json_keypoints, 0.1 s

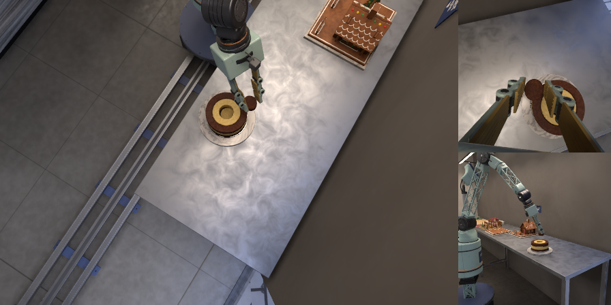R 728 -283 172, 43 3 -90, 4 -100 -1, 43. Base. Camera 974 -522 1110, -14 9 -99, 52 86 1
{"arm": {"points": [676.3, -286.4, 280.8, 726.3, -251.2, 172.8, 729.0, -314.4, 172.0]}, "base": [0.0, 0.0, 0.000]}

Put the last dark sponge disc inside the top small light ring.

{"arm": {"points": [661.4, -326.7, 277.3, 711.8, -295.6, 168.3, 711.9, -358.1, 168.5]}, "base": [0.1, -0.1, 0.000]}
